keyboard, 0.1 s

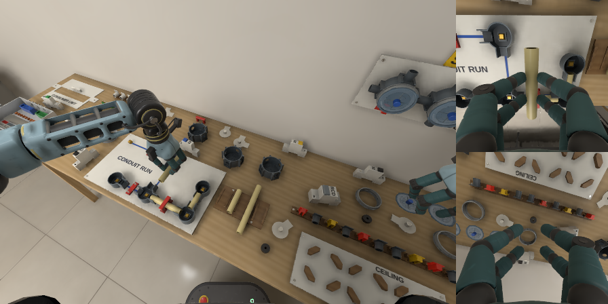R 436 403 172, 0 100 -1, -99 0 17, 23, tips 19 -19 131, 19 20 131, -19 20 131, -19 -20 131. L -177 503 339, 1 100 0, 90 -1 -44, 12, tips 19 14 130, 19 -15 130, -19 -14 130, -19 14 130. Base. Head 0 52. Camera 1476, 0 79 61, 100 0 0

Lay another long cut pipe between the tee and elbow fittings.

L> a12 f13 w4 x12
